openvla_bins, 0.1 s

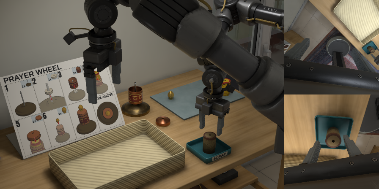R 242 120 1675, 1 88 47, 77 29 -57, 61. L -95 -15 1210, 1 88 47, 44 -42 79, 110. Base. Camera 982, -1 -88 -47

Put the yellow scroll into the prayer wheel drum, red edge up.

133 117 142 128 128 128 141 128 128 128 128 128 128 255 128 128 128
